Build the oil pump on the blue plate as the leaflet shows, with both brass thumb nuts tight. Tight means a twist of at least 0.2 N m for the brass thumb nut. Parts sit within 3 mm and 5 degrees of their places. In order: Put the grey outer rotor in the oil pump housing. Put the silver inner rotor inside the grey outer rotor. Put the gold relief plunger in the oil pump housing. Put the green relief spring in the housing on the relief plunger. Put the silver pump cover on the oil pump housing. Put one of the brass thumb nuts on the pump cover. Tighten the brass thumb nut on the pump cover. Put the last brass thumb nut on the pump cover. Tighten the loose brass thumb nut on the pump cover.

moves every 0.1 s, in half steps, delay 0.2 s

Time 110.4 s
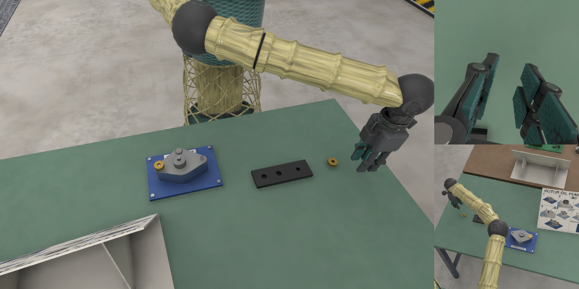C551 R599651358500600500509500400035e486575400

R479492508501464502514
R477492508500464500500
R476494509500466500513
R477496508501464502500
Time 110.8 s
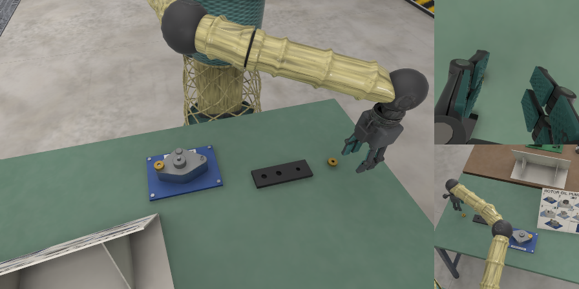C551 R594649360500600500535500406059e481574398

R479498508501464502507
R478498510501464502500
R476498509500464500500
R477502508500464500500
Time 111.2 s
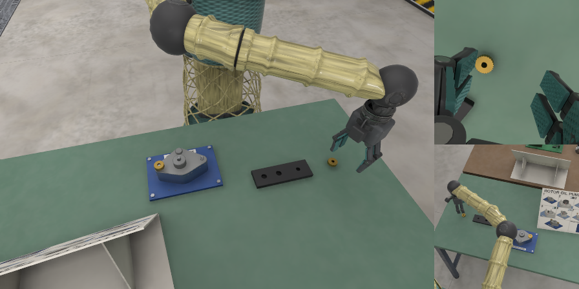C551 R589648362500600500559500419078e475574397

R479506508501468502500
R484510508501474502500
R489512504500480500506
R492512503
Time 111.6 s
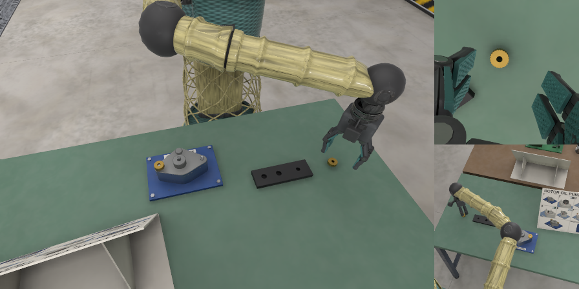C551 R584648364500600500578500438077e469574396

R496510501500496500500
R500506500500498500496
hold
hold
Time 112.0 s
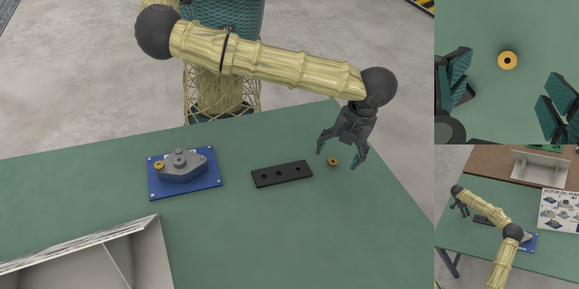C551 R583651364500600500584500446083e467575395

hold
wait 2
R501504502500500500493
R502510506500500500475
R503522508
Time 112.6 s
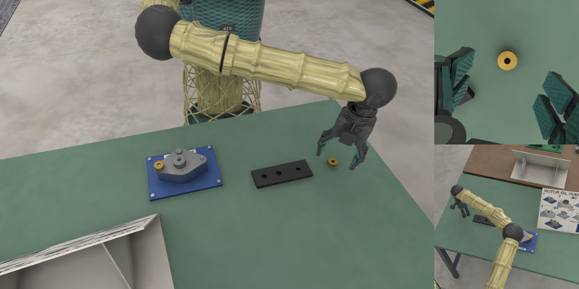C551 R583651364500600500584500446080e467576395

R503530509500502500485
R502532510
R501530508
R500526504
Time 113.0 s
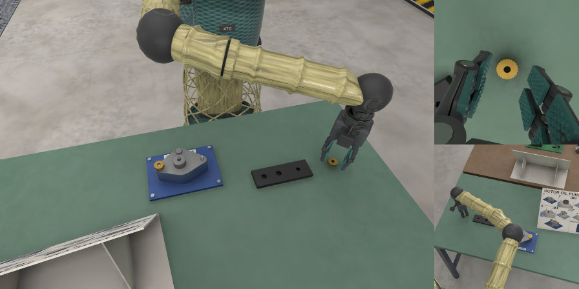C551 R583656366500600500584500445044e467578395

R501520502
R501514502
R501508502500500500503
R500504500500500500503
